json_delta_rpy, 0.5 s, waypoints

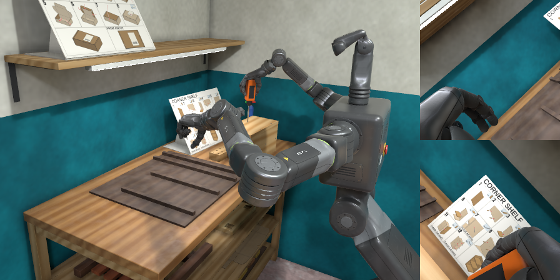R 554 -360 315, 12 -2 -99, 97 19 11, 34, tips -4 21 121, 22 65 124, 6 74 125, -13 67 121, -28 68 109. L 493 272 273, 41 -11 -90, -87 23 -43, 38, tips 15 -20 124, 24 -73 125, 6 -73 125, -10 -40 66, -21 -39 60. Base. Camera -141 1244 689, 46 -82 -34, -86 -50 3

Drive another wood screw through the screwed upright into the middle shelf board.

{"right": {"position": {"x": 0.7, "y": -0.8, "z": -23.6}, "rotation": {"roll": 0.7, "pitch": 1.9, "yaw": -0.9}, "grip": 0.18, "thumb": {"thumb_x": 19.1, "thumb_y": 27.8, "thumb_z": -4.9}, "index": {"index_x": -1.0, "index_y": -8.7, "index_z": -2.5}, "middle": {"middle_x": -1.0, "middle_y": -10.1, "middle_z": -2.4}, "ring": {"ring_x": 0.6, "ring_y": -4.0, "ring_z": -1.1}, "little": {"little_x": 0.1, "little_y": -0.1, "little_z": 0.0}}, "left": {"position": {"x": 1.5, "y": -0.5, "z": -0.6}, "rotation": {"roll": 0.1, "pitch": 0.1, "yaw": 0.0}, "thumb": {"thumb_x": 0.0, "thumb_y": -0.5, "thumb_z": 0.0}, "index": {"index_x": -0.3, "index_y": -0.3, "index_z": 0.0}, "ring": {"ring_x": 0.0, "ring_y": 0.0, "ring_z": 0.6}, "little": {"little_x": -0.1, "little_y": 0.5, "little_z": 0.3}}, "base": {"forward": -0.4, "left": -0.1, "turn_left": 0.0}}
